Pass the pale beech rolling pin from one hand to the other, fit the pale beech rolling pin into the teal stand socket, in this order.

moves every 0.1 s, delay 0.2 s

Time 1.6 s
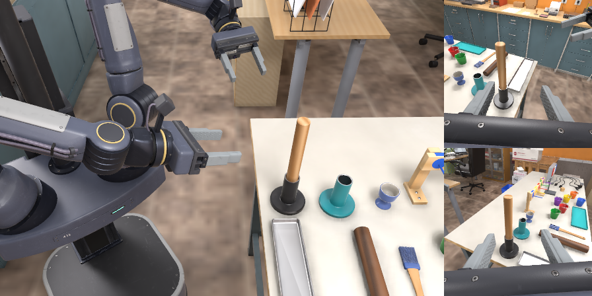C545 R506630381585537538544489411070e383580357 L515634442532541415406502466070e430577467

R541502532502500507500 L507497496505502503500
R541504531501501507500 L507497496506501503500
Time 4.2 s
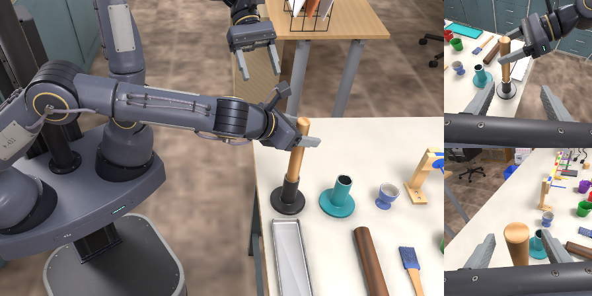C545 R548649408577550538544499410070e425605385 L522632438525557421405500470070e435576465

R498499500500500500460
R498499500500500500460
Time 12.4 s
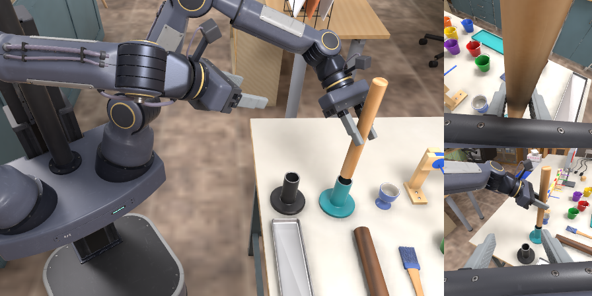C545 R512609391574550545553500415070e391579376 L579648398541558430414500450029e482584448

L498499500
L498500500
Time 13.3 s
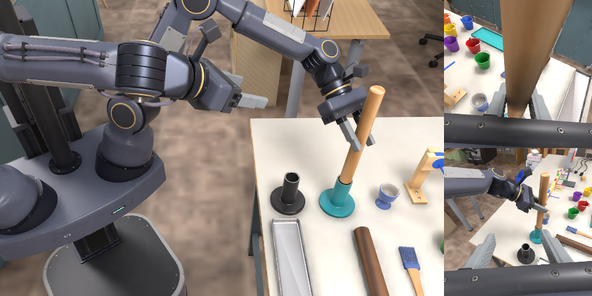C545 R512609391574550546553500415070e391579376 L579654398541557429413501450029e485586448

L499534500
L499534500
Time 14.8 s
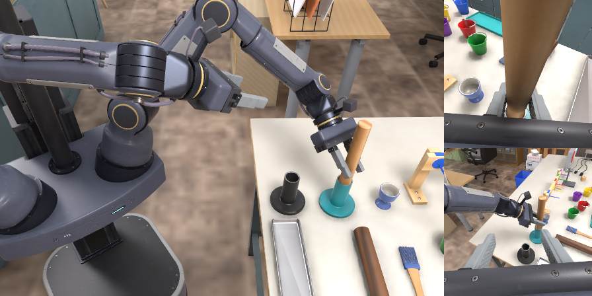C545 R512609391574550546553500415070e391579376 L579676398541557429413501450033e494592447

hold
hold
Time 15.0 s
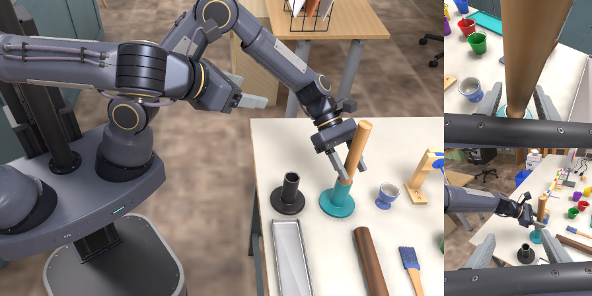C545 R512609391574550546553500415070e391579376 L579676398541557429413501450062e494593447

L496497504
L492494512
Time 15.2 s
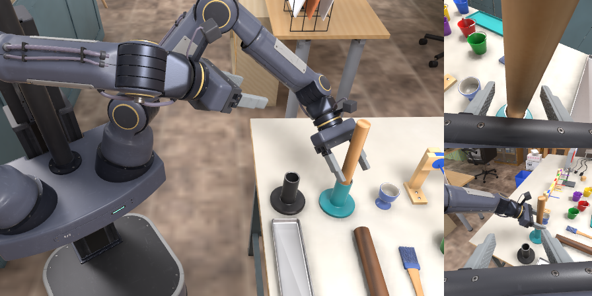C545 R512609391574550546553500415070e391579376 L579676398541557429413501450069e494592447

L487491520
L483489526
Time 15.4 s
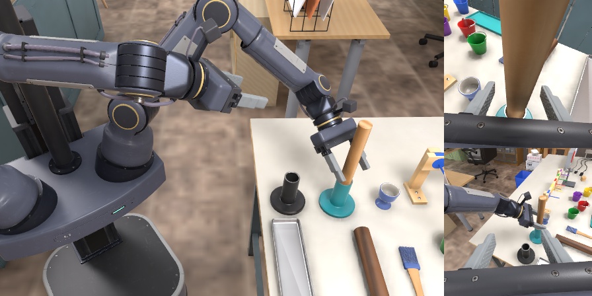C545 R512609391574550546553500415070e391579376 L578675400541557429413501450069e493592448

L481488530
L479487533
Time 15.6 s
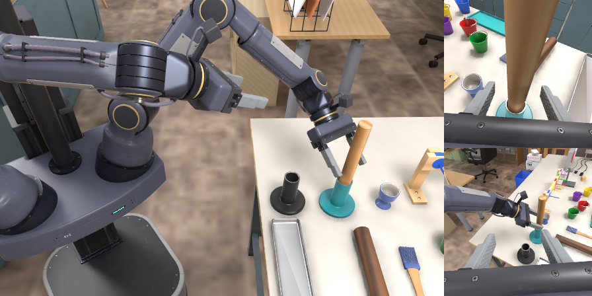C545 R512609391574550546553500415070e391579376 L576674404542557429413501450069e490589450

L480487533
L481488530
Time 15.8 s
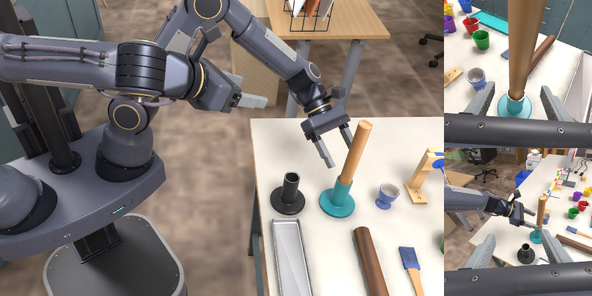C545 R512609391574550546553500415070e391579376 L572671410542557429413501450069e486587452

L485490524
L488492519
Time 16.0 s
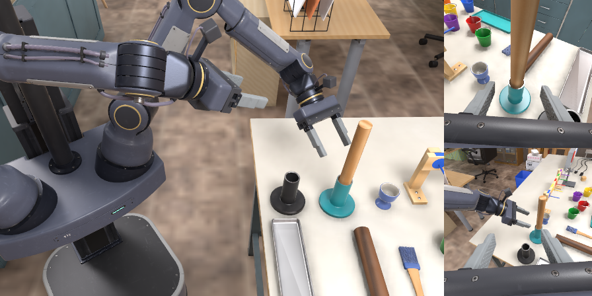C545 R512609391574550546553500415070e391579376 L568669417542557429414501450069e482585454

L492495512
L495497506
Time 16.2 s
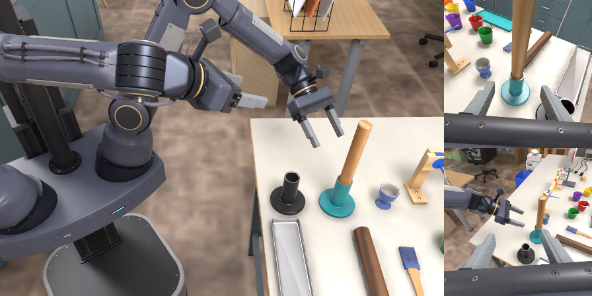C545 R512609391574550546553500415070e391579376 L565667422542557429413501450069e480584455

hold
hold
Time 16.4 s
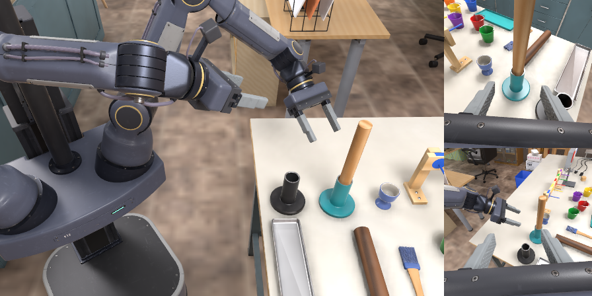C545 R512609391574550546553500415070e391579376 L564666424542557429413501450069e479583455

hold
hold
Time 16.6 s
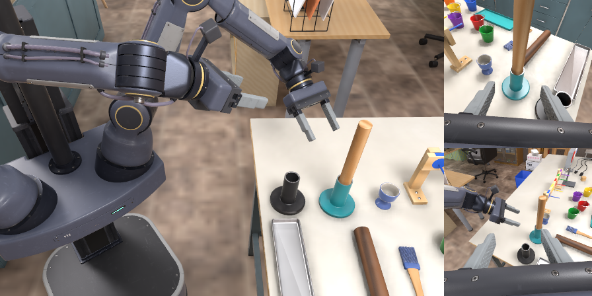C545 R512609391574550546553500415070e391579376 L564666424542557429413501450069e479583455

hold
hold
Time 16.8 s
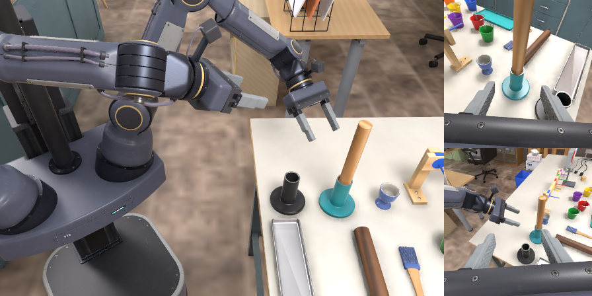C545 R512609391574550546553500415070e391579376 L564666424542557429413501450069e479583455

hold
hold
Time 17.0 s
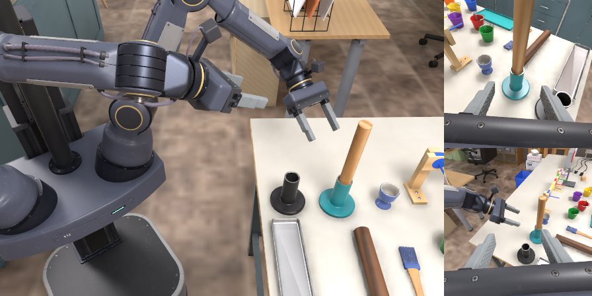C545 R512609391574550546553500415070e391579376 L564666424541557429413501450069e479583455

hold
hold
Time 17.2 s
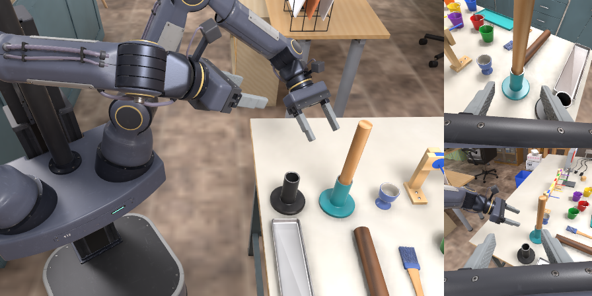C545 R512609391574550546553500415070e391579376 L564666424541557429413501450069e479583455

done
